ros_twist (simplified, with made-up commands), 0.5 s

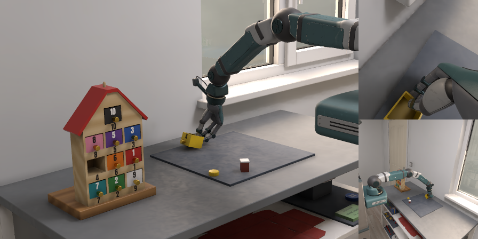R 771 24 43, 22 60 -77, 6 -80 -60, 2, tips 15 36 124, 21 53 126, 4 53 126. Base. Camera -755 1270 638, 77 -58 -26, -61 -79 -3

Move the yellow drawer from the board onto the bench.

twist: {linear: {x: 0.001, y: 0.001, z: 0.041}, angular: {x: 0.00, y: 0.00, z: 0.00}}
gripper: {position: 0.000}
thumb: {thumb_x: 0.000, thumb_y: 0.011, thumb_z: -0.002}
index: {index_x: 0.000, index_y: 0.000, index_z: -0.001}
middle: {middle_x: 0.000, middle_y: 0.002, middle_z: -0.002}
cmd_vel: {linear: {x: 0.000, y: 0.000}, angular: {z: 0.000}}
